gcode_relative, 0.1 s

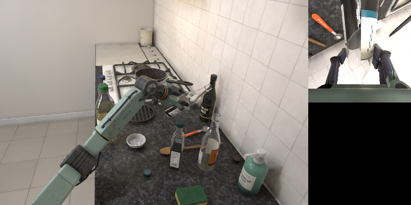R 863 536 1075, 80 28 -53, 3 86 50, 66. Base. Camera 503 -248 1581, 23 82 -52, 97 -25 3

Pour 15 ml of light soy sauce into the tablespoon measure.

G91 G1 X0.9 Y7.7 Z-13.8 A2.1 B2.7 C0.4 S56.1
